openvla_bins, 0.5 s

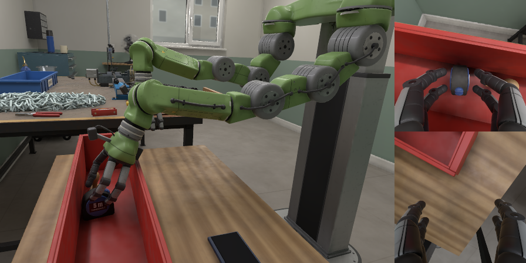R -192 -26 954, -3 99 16, -75 -13 65, 126, tips 18 -74 147, 18 74 147, -18 74 147, -18 -74 147. L -235 142 638, -48 88 1, -48 -27 83, 51, tips 18 33 146, 18 -33 146, -18 -33 146, -18 34 146. Camera 1047, 4 -96 -28

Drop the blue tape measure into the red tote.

128 128 128 128 128 128 255 128 128 128 128 128 128 128 128 128 128 128 128 151 53 113 127 128 129 128 128 132 128 128 124 128 128 124 128 128 132 128
